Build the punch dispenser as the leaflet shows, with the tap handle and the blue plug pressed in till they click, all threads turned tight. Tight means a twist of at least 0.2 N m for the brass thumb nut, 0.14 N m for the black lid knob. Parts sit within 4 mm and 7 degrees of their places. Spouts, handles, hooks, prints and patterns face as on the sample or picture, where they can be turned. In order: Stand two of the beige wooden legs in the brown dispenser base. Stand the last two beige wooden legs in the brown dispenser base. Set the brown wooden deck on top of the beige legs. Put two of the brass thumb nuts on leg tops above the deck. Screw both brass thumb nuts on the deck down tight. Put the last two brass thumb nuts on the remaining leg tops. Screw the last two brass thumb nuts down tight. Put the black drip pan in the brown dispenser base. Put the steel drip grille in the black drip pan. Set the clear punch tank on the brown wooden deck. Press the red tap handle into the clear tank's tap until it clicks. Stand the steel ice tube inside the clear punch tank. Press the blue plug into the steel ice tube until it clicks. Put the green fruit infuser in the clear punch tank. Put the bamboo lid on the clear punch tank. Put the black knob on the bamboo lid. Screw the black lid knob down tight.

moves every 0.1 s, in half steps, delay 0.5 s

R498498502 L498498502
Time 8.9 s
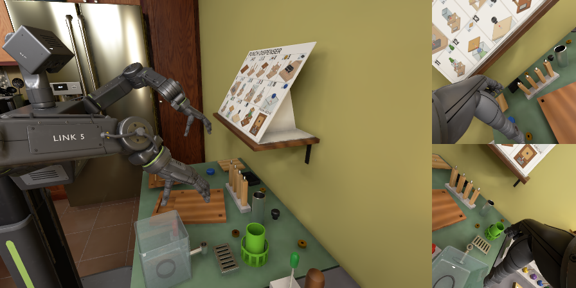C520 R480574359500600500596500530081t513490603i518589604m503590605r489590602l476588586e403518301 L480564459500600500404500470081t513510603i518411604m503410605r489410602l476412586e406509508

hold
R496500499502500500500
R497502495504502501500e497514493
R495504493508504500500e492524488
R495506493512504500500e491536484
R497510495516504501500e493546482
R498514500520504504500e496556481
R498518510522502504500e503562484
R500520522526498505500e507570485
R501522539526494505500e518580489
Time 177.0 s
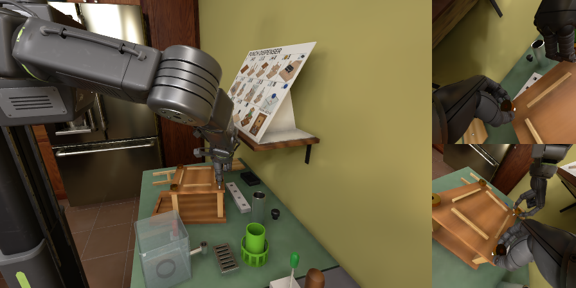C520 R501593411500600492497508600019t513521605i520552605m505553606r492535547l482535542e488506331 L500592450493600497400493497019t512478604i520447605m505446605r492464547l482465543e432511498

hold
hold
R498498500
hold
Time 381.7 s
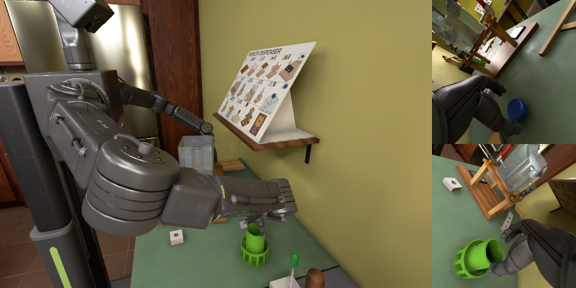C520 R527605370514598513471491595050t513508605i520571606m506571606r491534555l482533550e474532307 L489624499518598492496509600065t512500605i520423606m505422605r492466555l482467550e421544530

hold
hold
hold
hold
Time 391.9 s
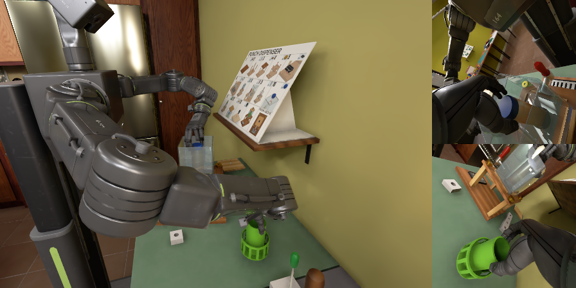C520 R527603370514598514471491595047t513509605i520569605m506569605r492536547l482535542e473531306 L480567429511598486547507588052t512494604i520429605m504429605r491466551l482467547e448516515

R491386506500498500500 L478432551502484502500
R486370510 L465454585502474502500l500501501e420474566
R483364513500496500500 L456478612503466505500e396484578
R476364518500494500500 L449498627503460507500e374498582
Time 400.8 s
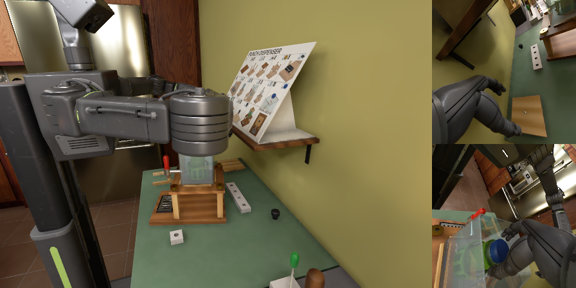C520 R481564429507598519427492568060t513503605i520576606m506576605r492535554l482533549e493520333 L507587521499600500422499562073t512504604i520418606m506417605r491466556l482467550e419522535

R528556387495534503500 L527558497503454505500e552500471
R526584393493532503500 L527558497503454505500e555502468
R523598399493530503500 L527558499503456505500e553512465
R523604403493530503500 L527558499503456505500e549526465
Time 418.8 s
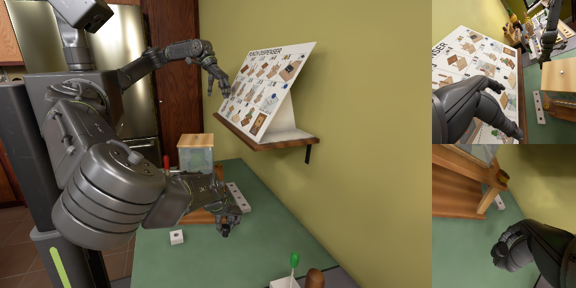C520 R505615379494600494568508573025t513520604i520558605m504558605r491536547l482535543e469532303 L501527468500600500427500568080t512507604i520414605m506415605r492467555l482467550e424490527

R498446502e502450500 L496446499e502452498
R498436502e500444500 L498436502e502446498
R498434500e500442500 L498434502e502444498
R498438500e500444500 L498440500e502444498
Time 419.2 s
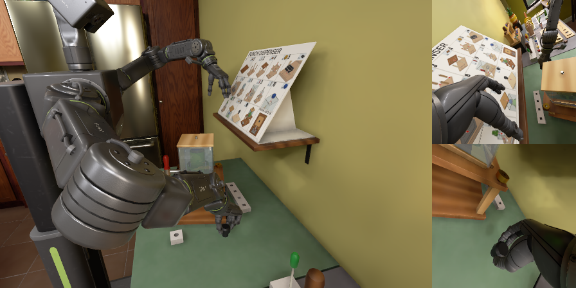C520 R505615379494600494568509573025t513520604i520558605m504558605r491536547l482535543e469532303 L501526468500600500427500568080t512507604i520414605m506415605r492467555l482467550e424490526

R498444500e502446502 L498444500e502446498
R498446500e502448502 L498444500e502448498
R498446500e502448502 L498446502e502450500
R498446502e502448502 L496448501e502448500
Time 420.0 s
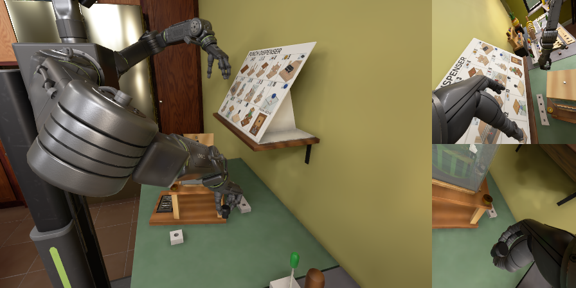C520 R505596379494600494568508573025t513520604i520558605m504558605r491536547l482535543e469515303 L501508467500600500427500568080t512507604i520414605m506415605r492467555l482467550e424473526

R498484500
hold
hold
hold
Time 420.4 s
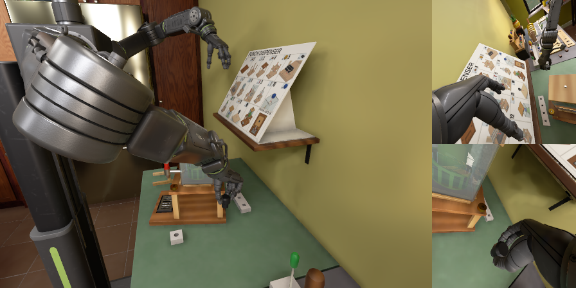C520 R505587379494600494568508573025t512520604i521557605m504558605r491536547l482535543e469506303 L501499468500600500427500568080t512507604i520414605m506415605r492467555l482467550e424464526

R491474513500492500500
R483450527500480500500
R475420544500468500500
R469400557500458500500 L496498501
R465390567500454500500
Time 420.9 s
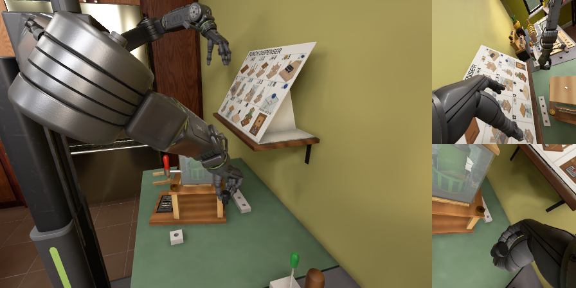C520 R505585379494600494568508573025t512520604i521557605m504558605r491536547l482535543e470501303 L501497468500600500427500568080t512507604i520414605m506415605r492467555l482467550e424459527

R462388572500450500500
R459398576500450500500
R457410577500450500500e548464546
R456426583500450500500
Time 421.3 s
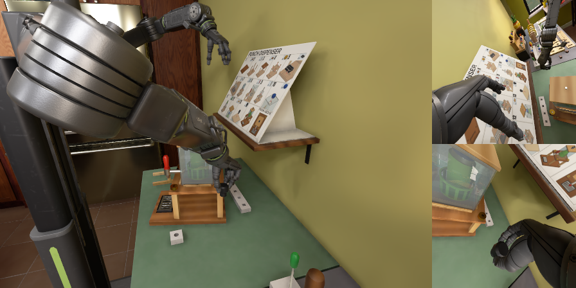C520 R503578382495600493561508579025t512520604i521557605m504558605r491536547l482535543e470499303 L501496467500600500427500568080t512507604i520414605m506415605r492467555l482467550e424459526

R453440587500450500500
R452454593500450500500
R451466597500450500500
R449476598500450500500
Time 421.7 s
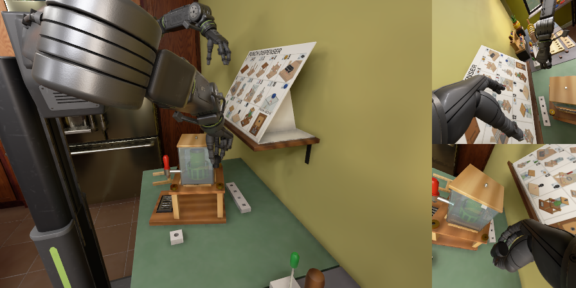C520 R498560394497600492538508592025t512520604i521557605m504558605r491536547l482535543e474494306 L501496468500600500427500568080t512507604i520414605m506415605r492467555l482467550e424459527

R449484598500452500500e555488606
R455488585502458500500
R465490569502468500500
R476494540502480500500
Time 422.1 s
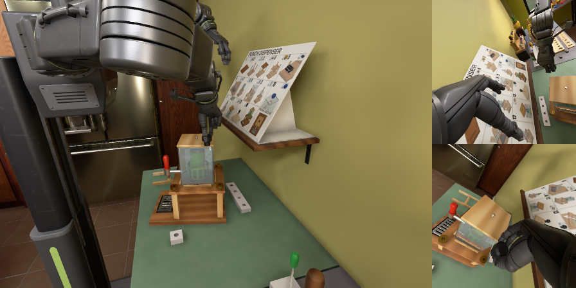C520 R491550408500600491510509599025t512520604i521557605m504558605r491536547l482535543e484489316 L501496468500600500427500568080t512507604i520414605m506415605r492467555l482467550e424459527

R486496518
hold
hold
hold
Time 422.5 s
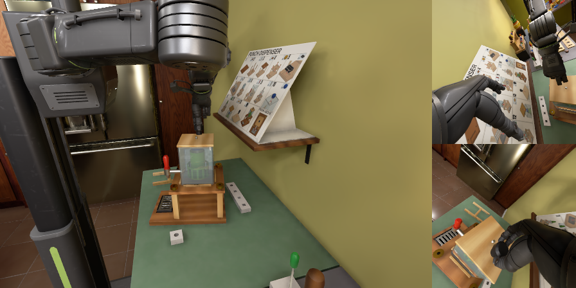C520 R483546424503600491482509598025t512520604i521557605m504558605r491536547l482535543e493487333 L501496468500600500427500568080t512507604i520414605m506415605r492467555l482467550e424459527

hold
hold
hold
Ri498489497
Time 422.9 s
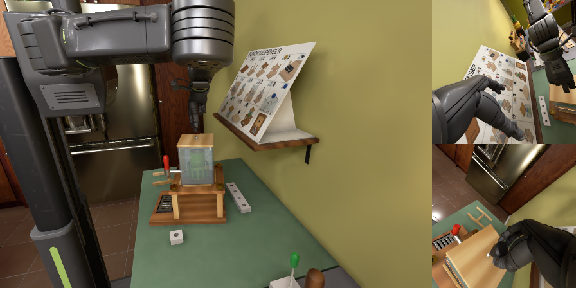C520 R481546430503600492473509596025t512520604i521557605m504558605r491536547l482535543e495487339 L500496468500600500427500568080t512507604i520414605m506415605r492467555l482467550e424459527

hold
hold
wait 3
R498510498502500500500
R499520496504498501500
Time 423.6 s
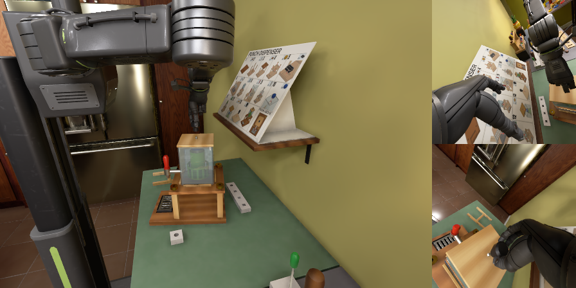C520 R481546430503600492474509596025t512520604i520557605m504558605r491536547l482535543e495487339 L501496468500600500427500568080t512507604i520414605m506415605r492467555l482467550e424459527

R499526496504498503500
R499528496504498503500
R498526498
R498522498502500500500
R498514498
hold
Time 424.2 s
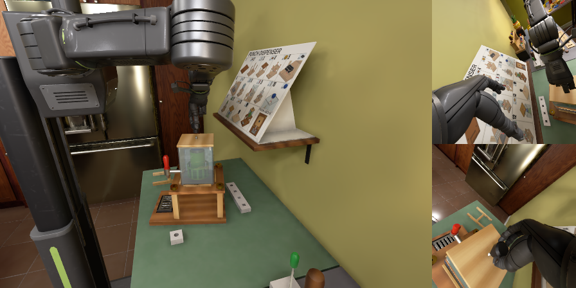C520 R481548430503600493473507596025t512520604i520557605m504558605r491536547l482535543e495488338 L501496468500600500427500568080t512507604i520414605m506415605r492467555l482467550e424459527

hold
hold
R498500500500522500500t502517496m501492498
R498500500498544500500
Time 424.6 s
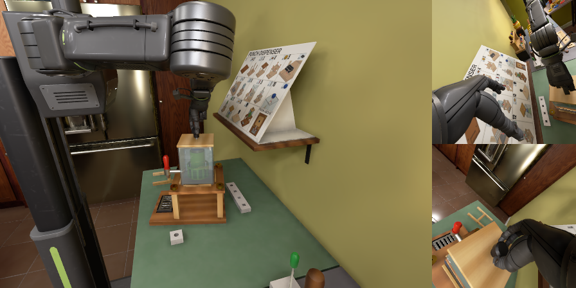C520 R481552429502600495472506596025t512520604i520557605m504558605r491536547l482535543e495491338 L501496468500600500427500568080t512507604i520414605m506415605r492467555l482467550e424459527

R498500500498558500500
R498500500498560500500
R498500500500560500500
R498500498500560500500
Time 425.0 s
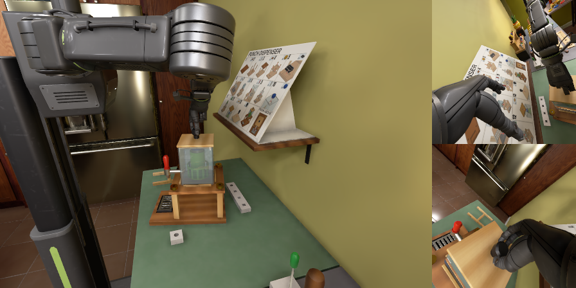C520 R481552429502600495473506596025t512520604i520557605m504558605r491536547l482535543e495492338 L500496468500600500427500568080t512507604i520414605m506415605r492467555l482467550e424459527

R498500498498568500500e505514515
R500498498498574500500
R500498498498584500500
R500498498498584500500e513504551
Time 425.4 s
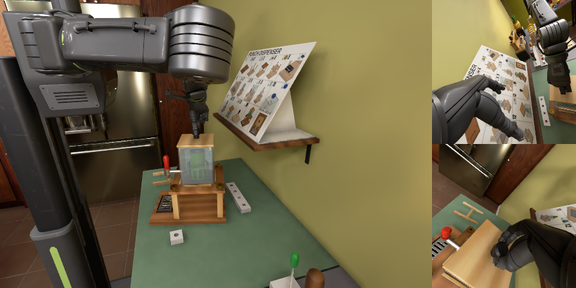C520 R481552429500600493504507600025t512520604i521557605m505558605r491536547l482535543e495492337 L500496468500600500427500568080t512507604i520414605m506415605r492467555l482467550e424459527

R498498498500564500500e513490541
hold
hold
hold
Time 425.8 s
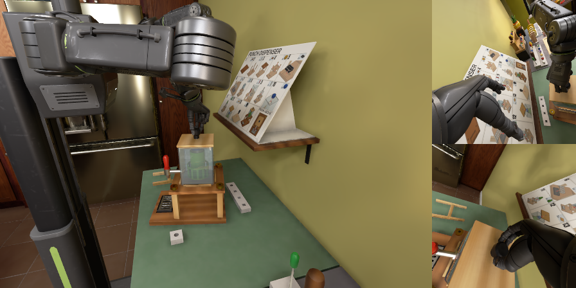C520 R481552429497600493542508591025t512520604i521557605m505558605r491536547l482535543e495495339 L501496468500600500427500568080t512507604i520414605m506415605r492467555l482467550e424459527

hold
Rt503517495i498490497m499493497
Rt502509499i499495499m500496499
Rt499500500i500499500m501500500e502488500
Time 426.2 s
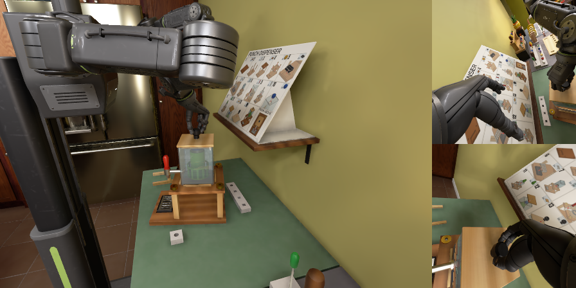C520 R481552429494600494569508572025t512519605i521557605m505558605r491536547l482535543e497495345 L501496468500600500427500568080t512507604i520414605m506415605r492467555l482467550e424459526

Rt500499500i500501500m501501500
Rt500499500i500502500m500502500e504476503
R498492498500492500500t500498500i500502500m500502500
R498478500500480500500t500497500i500503500m500503500
R498474500500454500500t500493500i500507500m500507500r500498502l500499502
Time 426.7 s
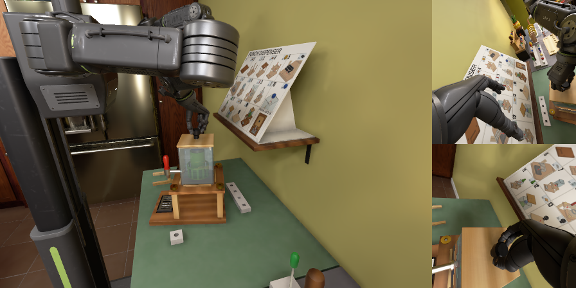C520 R481552429494600494570508571025t512519605i521557605m505558605r491536547l482535543e497495346 L501496468500600500427500568080t512507604i520414605m506415605r492467555l482467550e424459526

R496482497500422500500t500494500i499507500r500499502
R496490497500400500500t500496500r500498505l501498504
R496496497500394500500r500500504l500500503
R498496500502394500500r500499503l501499504
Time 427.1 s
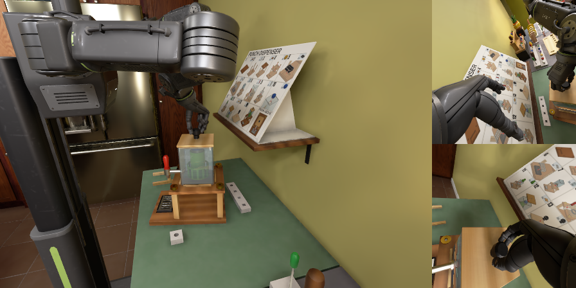C520 R481552429494600494569508572030t512517605i521559605m506560605r491536547l482535543e497492346 L501496468500600500427500568080t512507604i520414605m506415605r492467555l482467550e424460526

R498498502502392502500r500500502l500499503
R500498502502388502500r500500502
R498496502502382500500r500500502
R496496501502378500500
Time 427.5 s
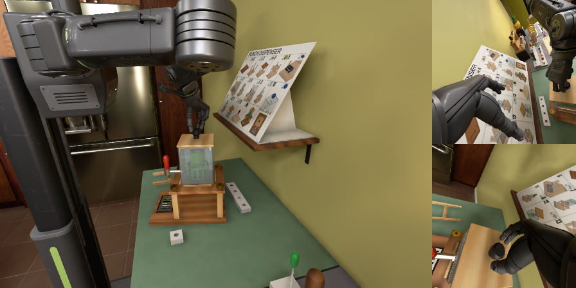C520 R481549429497600491538509592043t512511605i520566605m506566605r491535550l482534545e496487341 L500496468500600500427500568080t512507604i520414605m506415605r492467555l482467550e424460526

R494498499502376502500r500500501
R494498499502376502500e516522568
R494498499502376502500e513504580
R494498499502376502500e508468595
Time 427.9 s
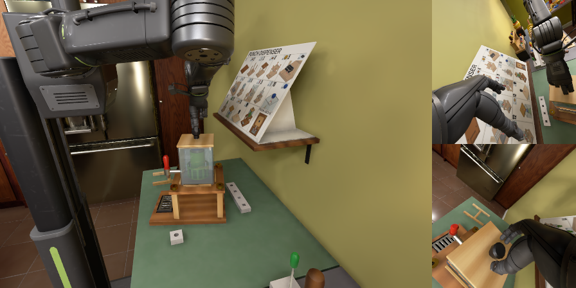C520 R481549429502599490477510597043t512511605i520567605m506567605r491534553l482533549e495484340 L501496468500600500427500568080t512507604i520414605m506415605r492467555l482467550e424460526

R496498499500376502500e503434604
R498498498500398500500e496428595
R498496498500436500500
hold
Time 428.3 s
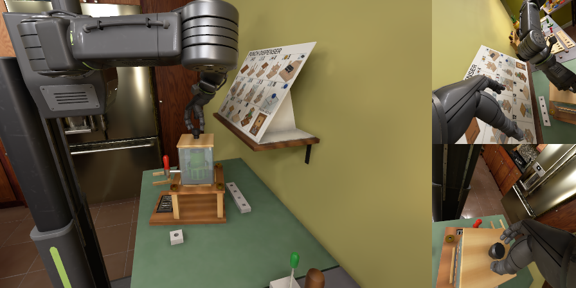C520 R481549429508600494420510559043t512511605i520567605m506567605r491534555l482532550e498489348 L501496468500600500427500568080t512507604i520414605m506415605r492467555l482467550e424459526

hold
hold
hold
hold
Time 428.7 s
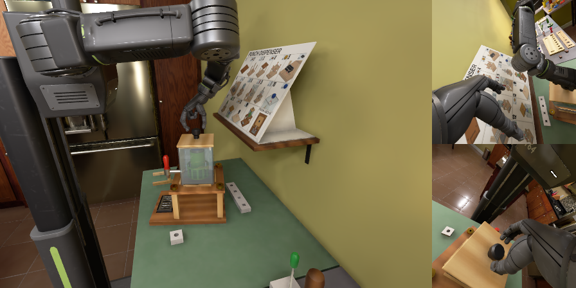C520 R481549429509600500401509494043t512511605i520567605m506567605r491534555l482532550e499481363 L501496468500600500427500568080t512507604i520414605m506415605r492467555l482467550e423459527

hold
R498514498t500505500i500494500m500494500e499494508
R501528496t500511500i500489500m500488500e498492512
Rt500512500i500489500
